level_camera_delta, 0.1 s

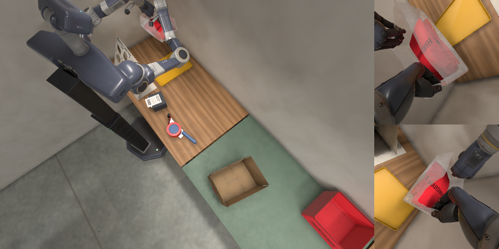R -178 902 1035, 38 92 6, -63 21 75, 0, tips 14 40 125, 22 49 125, 4 48 126, -12 47 121, -28 49 109. L -324 903 1182, -17 70 69, -76 -54 36, 0, tips 15 -41 125, 20 -52 126, 5 -48 126, -13 -48 122, -28 -49 109. Base. Camera 1266, -4 94 33, 100 4 0

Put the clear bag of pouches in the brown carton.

R505496489501500501500t502518494i499492497m501495497r500501500l500501500 L506494488502500500500t501483494i499510496m500505498r500500500l500500500 B483475487
